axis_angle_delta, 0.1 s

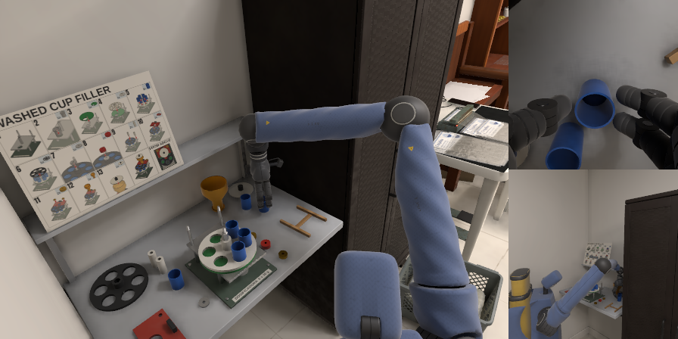R 760 14 53, 0 0 -100, -99 12 0, 43, tips 0 -34 176, 15 32 178, -15 32 178. Base. Camera -241 216 838, 83 -15 -54, -24 -97 -10

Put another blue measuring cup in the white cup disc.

position: 0.0 0.0 0.0; gripper: 3.4; thumb: 0.0 0.5 0.0; index: 0.0 -0.5 0.0; middle: 0.0 -0.5 0.0
base: 0.0 0.0 0.0
